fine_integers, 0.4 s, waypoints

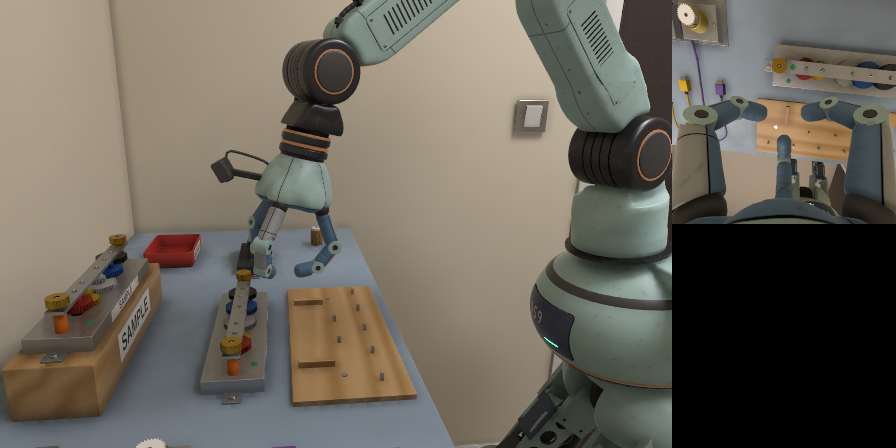R 536 199 999, 22 8 -97, -36 -92 -16, 41, tips 0 -29 133, 25 14 132, -24 14 133. Base. Camera 507 792 1236, -7 -96 -28, -100 7 1
53615,19910,99934,-29439,5845,-3074,4099,0,-2864,13272,2501,1423,13235,-2424,1416,13286,0,0,0

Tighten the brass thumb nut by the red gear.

49280,18342,103970,-28269,5318,-5425,4096,0,-2855,13219,2507,1437,13228,-2420,1404,13294,5,2,0
